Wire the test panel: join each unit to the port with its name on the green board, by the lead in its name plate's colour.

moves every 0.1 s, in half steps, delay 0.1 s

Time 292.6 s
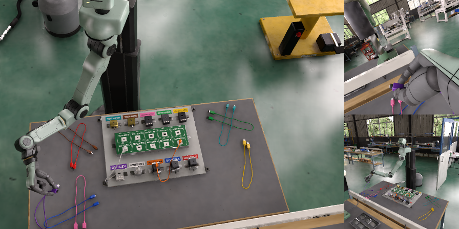C561 R391932378579551467463496407003t519541648i521573650m508554576r486551568e405931491

R510384457491520480500
R508384460491520480500
R508384464491518480500
R506378468493514484500
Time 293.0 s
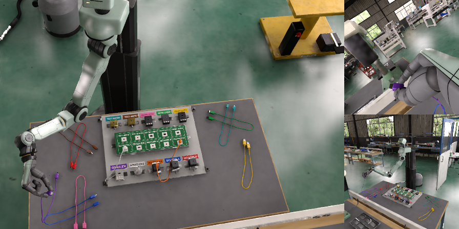C561 R393905368580536452449498414003t519541648i521573650m508554576r486551568e405927485

R506378472495510490500
R505382480
R501390486
R502406492
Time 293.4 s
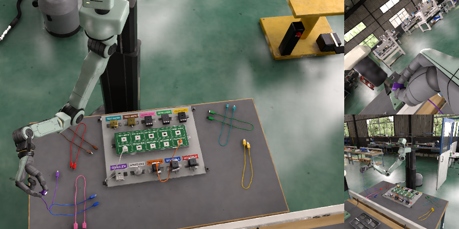C561 R394875360578526443441500419003t519541648i521573650m508554576r486551568e402918475

R502430498
R502448500
R500460500
R498464504
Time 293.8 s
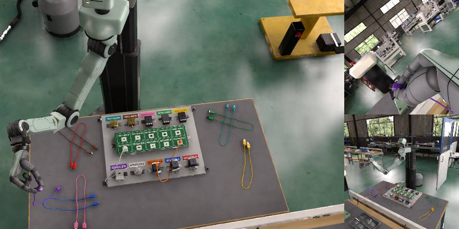C561 R394858359578526443441500419003t519541648i521573650m508554576r486551568e399909468

R499466510
R495464524
R492464540
R489462555
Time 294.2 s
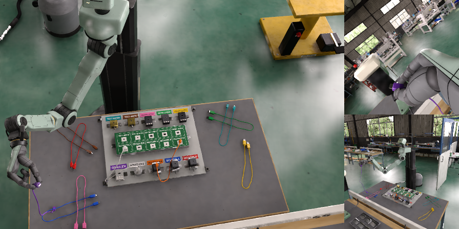C561 R394851361578526443441500419003t519541648i521573650m508554576r486551568e396905467

R487460563
R489462563
R493466556
R502472542
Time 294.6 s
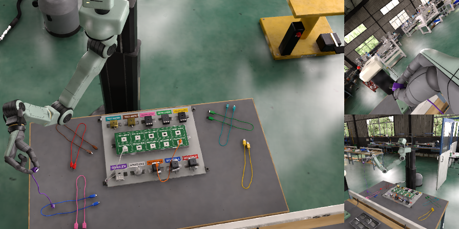C561 R391842375577526442440500420003t519541648i521573650m508554576r486551568e391904469

R513478525
R527482511
R538484504
R550480501
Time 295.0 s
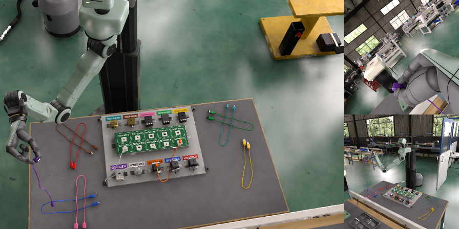C561 R394836381578526443441500419003t519541648i521573650m508554576r486551568e389903470

R556476501
R562474501
R566474500
R566474500
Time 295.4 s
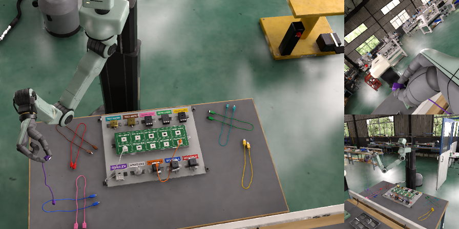C561 R406831382578526443441500419003t519541648i521573650m508554576r486551568e395901465

R564474501
R558476503
R550480503
R538484502
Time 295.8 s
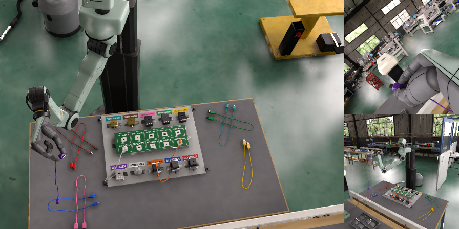C561 R420826382578526443441500419003t519541648i521573650m508554576r486551568e402899459

R530488500
R520492499
R510496499
hold
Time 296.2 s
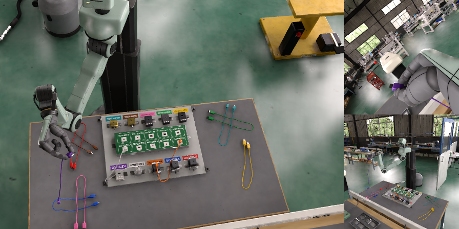C561 R427823382578526443441500419003t519541648i521573650m508554576r486551568e406897455

hold
hold
hold
hold
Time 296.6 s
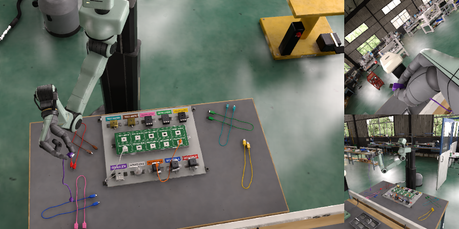C561 R428823382578526443441500419003t519541648i521573650m508554576r486551568e406897455

hold
hold
hold
hold
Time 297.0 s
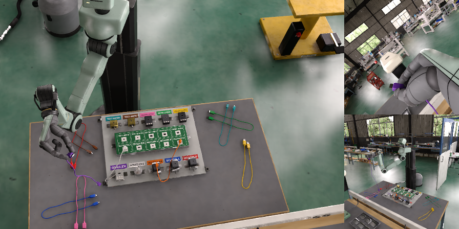C561 R428823382578526443441500419003t519541648i521573650m508554576r486551568e406897455

hold
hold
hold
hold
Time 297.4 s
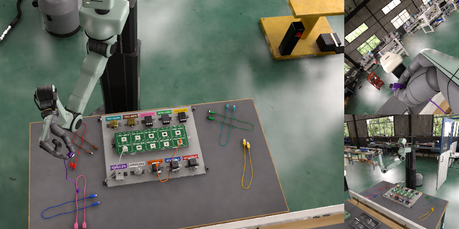C561 R428823382578526443441500419003t519541648i521573650m508554576r486551568e406897455

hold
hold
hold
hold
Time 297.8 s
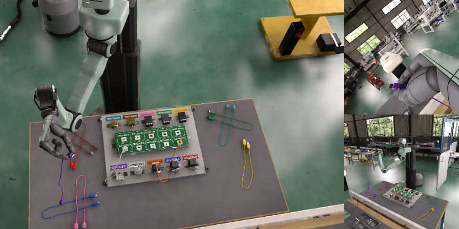C561 R428823382578526443441500419003t519541648i521573650m508554576r486551568e406897455

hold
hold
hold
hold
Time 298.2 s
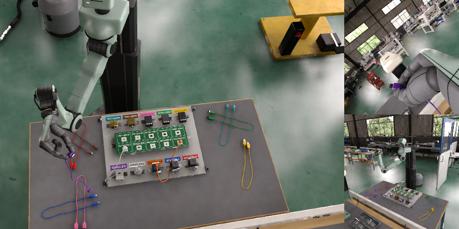C561 R428823382578526443441500419003t519541648i521573650m508554576r486551568e406897455

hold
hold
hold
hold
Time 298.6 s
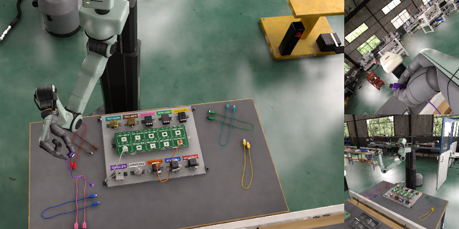C561 R428823382578526443441500419003t519541648i521573650m508554576r486551568e406897455

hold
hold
Rt502515496
hold
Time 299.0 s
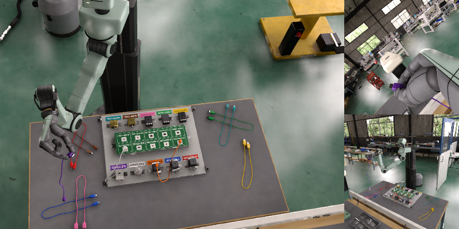C561 R428823382578526443441500419003t519541648i521573650m508554576r486551568e406897455

hold
hold
hold
hold
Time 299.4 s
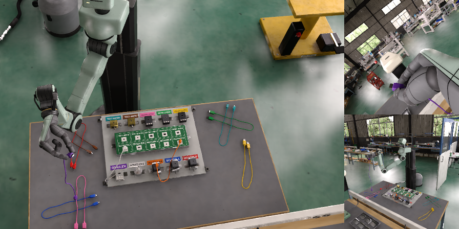C561 R428823382578526443441500419003t520541649i521573650m508554576r486551568e406897455

hold
hold
hold
hold
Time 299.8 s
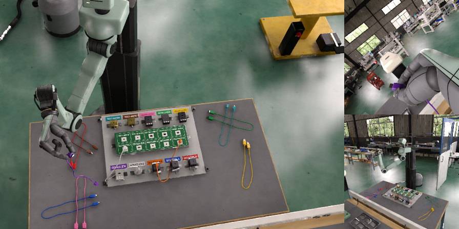C561 R428823382578526443441500419003t520541649i521573650m508554576r486551568e406897455

hold
hold
hold
hold
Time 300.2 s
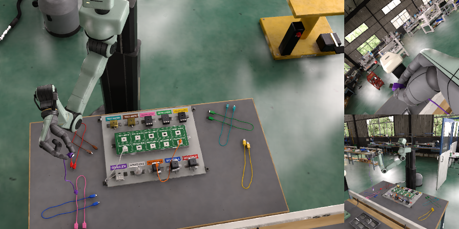C561 R428823382578526443441500419003t520541649i521573650m508554576r486551568e406897455

hold
hold
hold
R504498500498500500500
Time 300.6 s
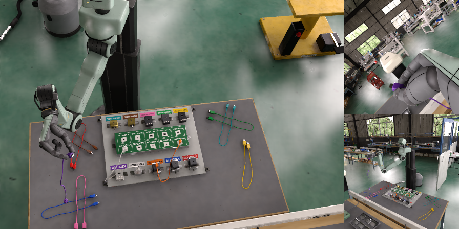C561 R428823382578526443441500419003t520541649i521573650m508554576r486551568e406897455

R508498500498500502500
R514500501496502506500
R522500501494502508500
R532500498492500508500
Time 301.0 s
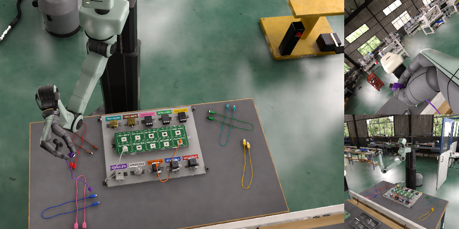C561 R429823382577527442441497420003t520541649i521573650m508554576r486551568e408897455

R542498498492500508500
R550498497492502508500
R558500497492502508500
R570500496492500508500
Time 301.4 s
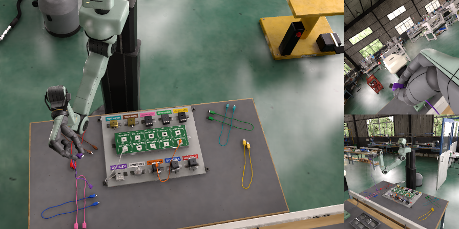C561 R438823382575529440441488420003t520541649i521573650m508554576r486551568e416899453

R578498496493500510500
R586500495493500510500
R596500495492502508500
R606500494492502508500
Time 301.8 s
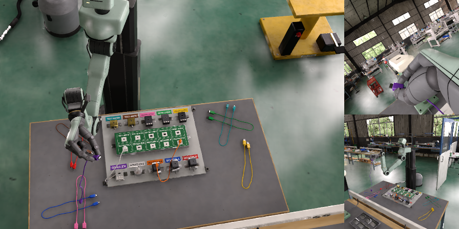C561 R455823380572531438442479422003t520541649i521573650m508554576r486551568e431901451

R614498494492500508500
R620498494494500508500
R624500493492502508500
R628500493493502510500
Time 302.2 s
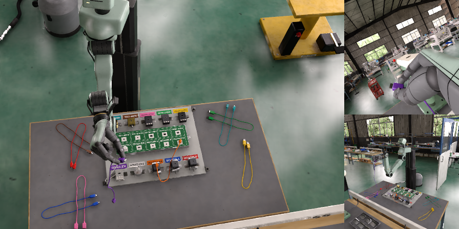C561 R480823379570532436443472423003t520541649i521573650m508554576r486551568e453902452

R632500493493502510500
R630500491492500508500
R624500491492500508500
R616498494492502508500
